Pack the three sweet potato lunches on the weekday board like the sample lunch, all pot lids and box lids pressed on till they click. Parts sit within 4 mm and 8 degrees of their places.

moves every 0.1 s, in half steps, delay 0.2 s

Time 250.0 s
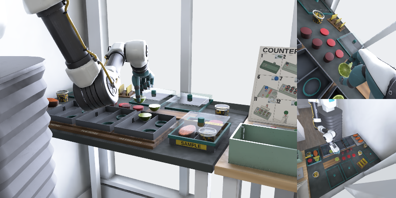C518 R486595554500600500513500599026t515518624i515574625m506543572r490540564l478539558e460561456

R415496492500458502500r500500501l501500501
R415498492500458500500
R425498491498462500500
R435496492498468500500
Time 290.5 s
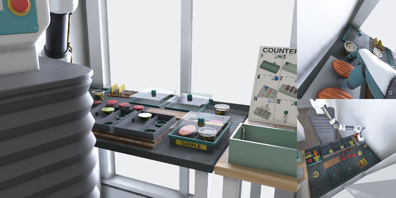C518 R389609594486599507547500589055t515512624i524582625m506582625r490541566l479539559e423558498

Rt500506500i500495500m500495500
hold
Rt500506500i500495500m500495500
Rt500502500i500499500m500499500
Rt500504500i500498500m500498500r500500498l500500498
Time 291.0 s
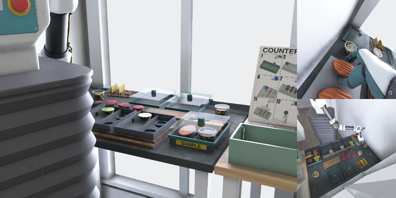C518 R389609594486599507547500588047t515516624i524578625m506578625r490541566l478539560e423558498

Rt500505500r500500497
R500492498500496500500i500498500l501500497
R500482498500488500500t500505500i500497500m500497500r500500497
R502466498500478500500t500504499m500497499l500501498
R502452498502470500500t500505499i500497500m500497499r499501498
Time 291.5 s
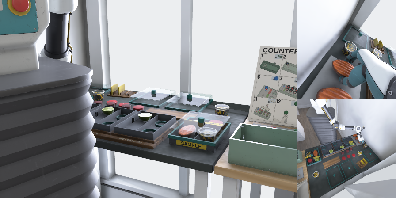C518 R389609594486599507546500589043t515518625i524577625m506576625r490541563l479539557e423558498

R502442498502464500500t500504499
R504440494500460500500t500503500m500498500
R507442485500458500500t500502500r500500501l501500501
R514454471500458500500
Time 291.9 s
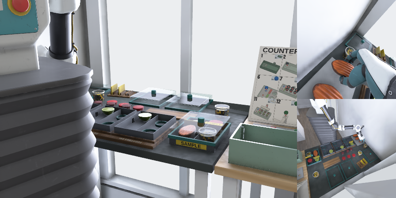C518 R389602594485599505530500596041t515520624i524576626m506575625r490541561l478540555e428560497

R519466459500458500500t500502500r500499502l501499501
R523476450500458500500l500499501
R525482448500458500500
R524488446498458500500r500500501l500500501
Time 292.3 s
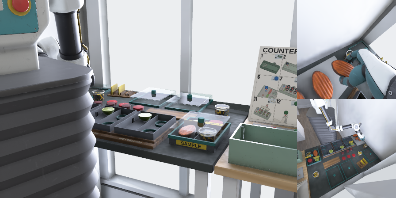C518 R392592588485599500499500600042t515518625i524575626m506575625r490541563l479540556e439561496

R524492446498458500500m500499500
R525494448498458502500r500500501
R525496448500458502500
R525496448500458500500
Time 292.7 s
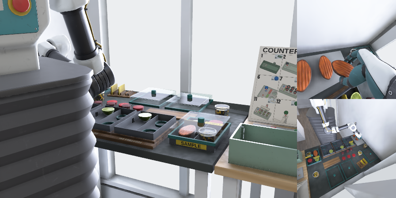C518 R397591578486599496471500596042t515518625i524575626m506575626r490540564l478539558e455561493

R524498446500458500500
R524496446500458500500
R524498446498458500500l501500501
R523498448498458500500
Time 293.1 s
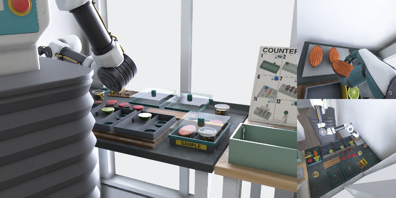C518 R402591568487599492445500584042t515518625i524575626m506575626r490540564l478539558e472556492

R523500448498458500500
R523502448500458500500
R521506451500460500500
R517512459500464502500
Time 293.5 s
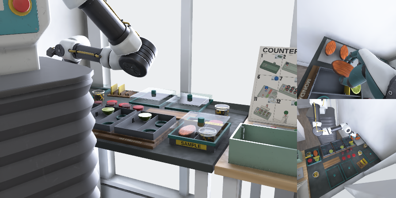C518 R407591558490599488424500565042t515518625i524575626m506575626r490540564l479539558e488545494

R512512473498474500500
R505506488498486500500
R500500496
hold
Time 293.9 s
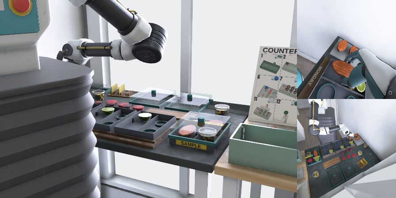C518 R410593551493599487412500548042t515518625i524575626m506575626r490540564l479539558e497535497

hold
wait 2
R496498502
hold
R496498500
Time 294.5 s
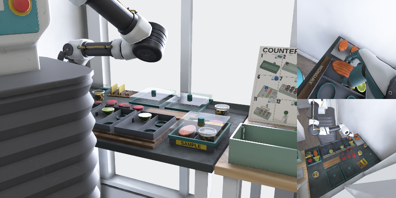C518 R410594551493599486412500547042t515518625i524575626m506575626r490540564l479539558e497534497

hold
hold
R496514496
R496528496500502500500
R496538496
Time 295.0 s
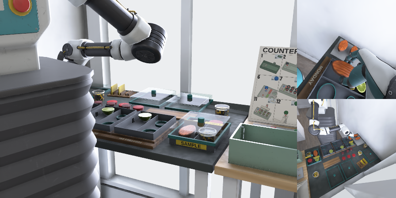C518 R410594551492599486412500547042t515518625i524575626m506575626r490540564l479539558e497535497

R498536498
R498530498
R498522498
hold
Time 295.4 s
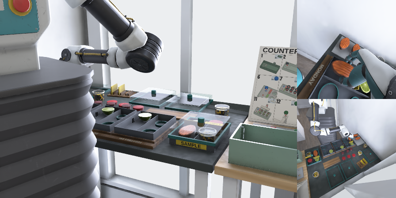C518 R410600551492599486412500548042t515518625i524575626m506575626r490540564l479539558e493542492

R498504498
hold
hold
hold
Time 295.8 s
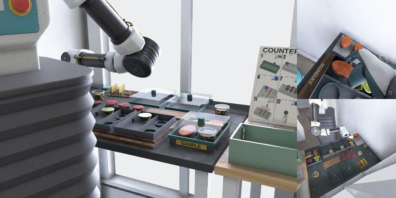C518 R410603551492599487412499548041t515518625i524575626m506573625r490540564l479539558e491544491

R500500500
R502498500t500501500i500501500m500502501r500500501
R502494498t500498500i500503500m500505501l500500501
R500492498500500498500t500496500i500505500m500507500r500500502
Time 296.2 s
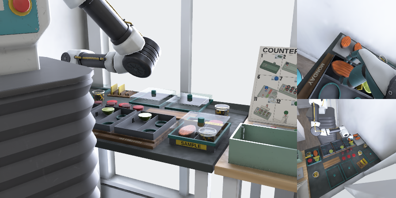C518 R410603551492599487412499548041t515518625i524575626m506573625r490540564l479539558e491544490

R496492498508500495500t500495500i500504500r500500501
R494494498515500491500m500505500
R494496496519500489500m500504500
R494496496519500489500
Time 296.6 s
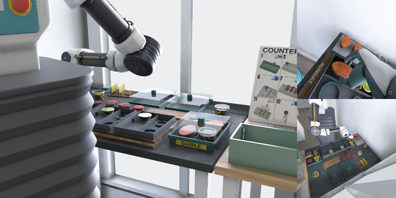C518 R410602551492599487412500548048t515515625i524579626m507578625r490540566l479539559e492544491

R494496498514500493500m500504500
R494496500
R496498502502500498500
Rm499502501
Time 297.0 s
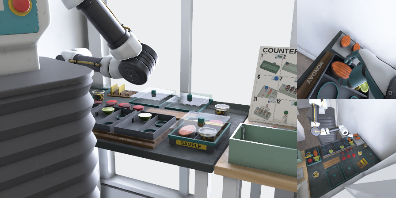C518 R410602550499600499412500548052t515513625i524580626m507581625r490540566l479539559e488549485

hold
Ri500502500
Rm500501501
R498498500t500492499i500511499m500510500
R498494500t500492500i500513500m500512500
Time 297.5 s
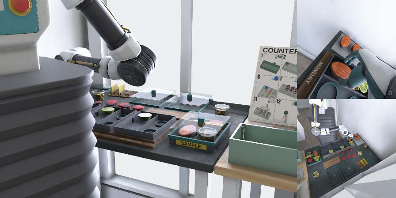C518 R409602551500600500412500548052t515513625i524579625m506581625r490540566l479539559e488549484

R496484500500502500500i500514500m500512500
R494472502500506500500i500507500
R493460516500512500500i500498500m500498500
R491456539500518500500i500496500m500495500
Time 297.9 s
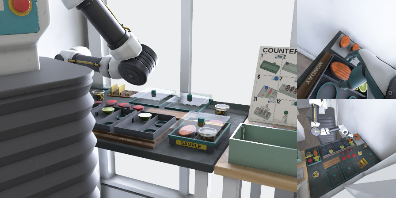C518 R409600551500600500413500549073t514505625i524593625m506593625r490540566l479539559e488549485

R484460567500524500500i500496500
R480472594500528500500
R475486610500532498500
R474492618500534498500
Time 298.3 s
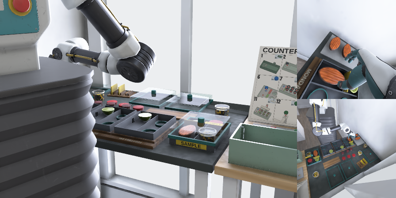C518 R408593560500600500420500559069t515505625i524589625m506589625r490540566l479539559e487548490

R472496620500534500500
R474496620500534500500
R476498620502534500500
R476496618502534498500
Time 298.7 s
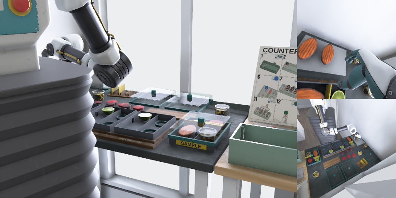C518 R403592582500600499434500576068t515505625i524588625m506589625r490540566l479539559e468554499

R477498612502532498500
R477496602502530500500
R481498581504524500500
R486496563504518500500
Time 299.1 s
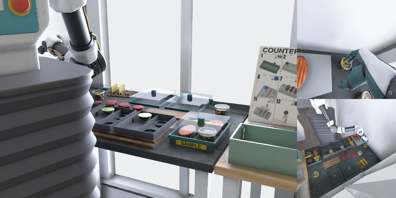C518 R399592605500600499452501588068t515505625i524588625m506589625r490540566l479539559e447552511

R493496539502512498500
R497496518
hold
R500496498502500500500
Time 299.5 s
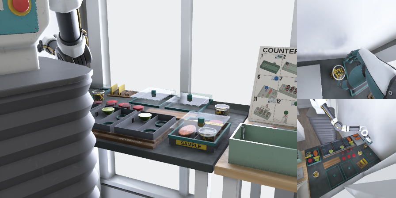C518 R396592616500600499463501593068t515505625i524588625m506589625r490540566l479539559e434546519

R500496496
R500498496
R502510496
R502524498
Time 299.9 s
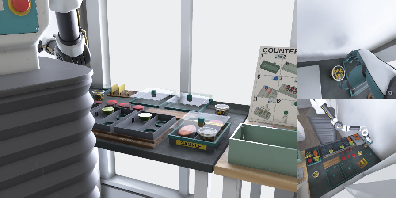C518 R396592617500600500463500593068t515505625i524588625m506589625r490540566l479539559e433546519

R502538498
R500542498
R500540496
R500534496
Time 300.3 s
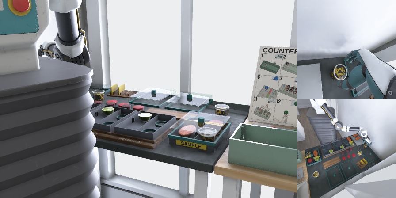C518 R396597617500600500463500593068t515505625i524588625m506589625r490540566l479539559e433546519

R500524496
R500518498
hold
hold
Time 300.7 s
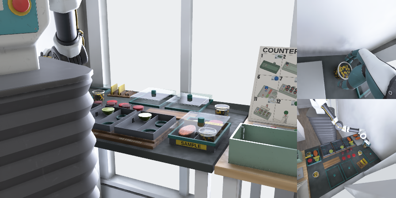C518 R396605617500600500463500593068t515505625i524588625m506589625r490540566l479539559e431546519

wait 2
R502496496
Rt500510500i500488500m500488500
hold
Rt500509500i500489500m500489500
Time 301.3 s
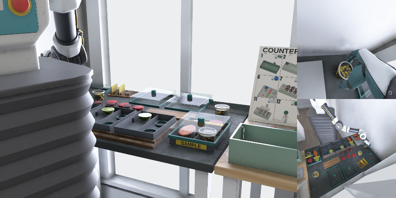C518 R396606617500600500463500593068t515505625i524588625m506589625r490540566l479539559e430546519

Rt500502500i500499500
Rt501503499i500499499m500499499
Rt501510499i500496500m500497499r500500497l500500498
Rt501514498i499494499m500495498
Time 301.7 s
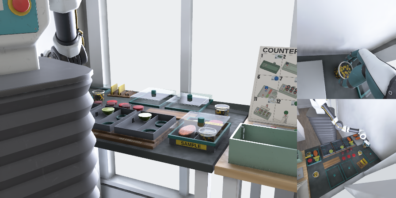C518 R396606617500600500463500593050t514512625i524577626m506577626r490540566l479539559e431546519

Rr500500497l501500497
R500490498t501515498i499491499m500491498r500500497
R500480498500502500500l501501498
R500466498500504500500r500500497l500500498
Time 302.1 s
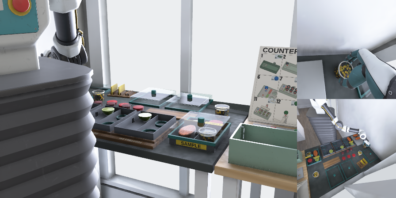C518 R396606617500600500463500593048t515515624i524577625m506577625r490540563l479539557e431546519

R500452496500506500500t500514498i499491499l500500498
R501440490500506500500r500501497l500500498
R507430478500508500500
R515436453500508500500t501515498i499492499m500493499r500501498l500501498
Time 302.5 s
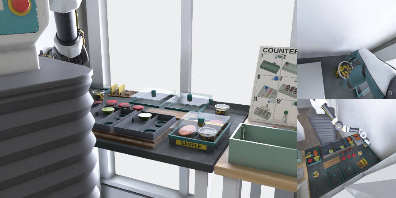C518 R397601617500600500465500594047t515514624i524576625m506576625r490540560l479540554e432546519

R527452424500510500500
R535472399500512500500
R539484389500512500500r500501499l500501499
R539494387498512500500
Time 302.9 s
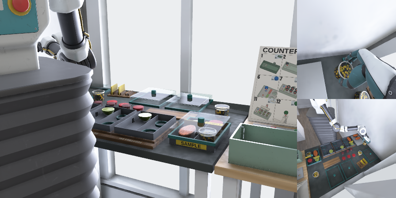C518 R399590609500600500470500595047t514514624i524576625m506576625r490541557l478541552e440551513

R539496387498512500500
R539498387498512500500r499501499
R538498385500512500500
R540500385498512500500
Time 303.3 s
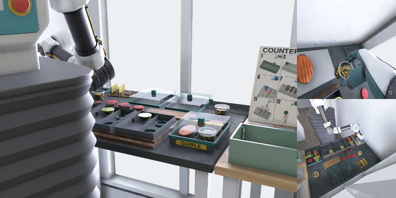C518 R407588588500600500478499598047t515514624i524576626m506576626r490542556l478542551e456558499

R538500385498512500500
R539500387498512500500
R537500389498512500500
R535502395498512498500
